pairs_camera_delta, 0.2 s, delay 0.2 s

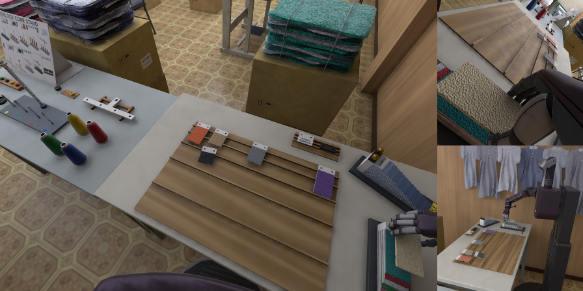R 500 242 520, -1 60 80, -91 -33 24, 54, tips 14 7 105, 18 75 107, 3 74 105, -10 74 102, -23 73 92. Base. Head 15 54. Camera 1437, 0 -58 -81

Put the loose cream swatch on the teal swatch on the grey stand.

position x=+0 y=+17 z=+24 rotation rx=+0.0 ry=+0.3 rz=-0.3 grip=-15 thumb thumb_x=-1 thumb_y=+10 thumb_z=+0 index index_x=+0 index_y=-1 index_z=+0 middle middle_x=+0 middle_y=-6 middle_z=-1 ring ring_x=+0 ring_y=-2 ring_z=+0 little little_x=+0 little_y=+0 little_z=+0 | base forward=+0 left=+0 turn_left=+0.0
